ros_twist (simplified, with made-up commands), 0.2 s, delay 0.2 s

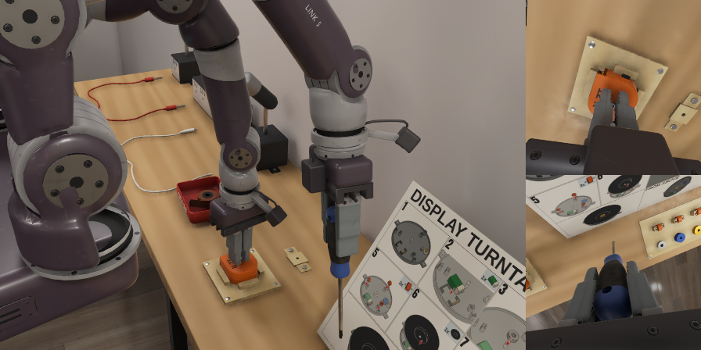R 366 -292 1120, -5 -20 -98, -33 -92 20, 33. L 379 -27 910, -1 1 -100, 100 -1 -1, 8. Base. Camera -80 -723 1589, 51 69 -52, 81 -58 1

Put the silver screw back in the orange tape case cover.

right_twist: {linear: {x: 0.000, y: 0.000, z: 0.000}, angular: {x: 0.00, y: 0.00, z: 0.00}}
right_gripper: {position: 0.001}
left_twist: {linear: {x: -0.001, y: -0.002, z: 0.051}, angular: {x: 0.00, y: 0.00, z: 0.00}}
left_gripper: {position: 0.022}
cmd_vel: {linear: {x: 0.000, y: 0.000}, angular: {z: 0.00}}
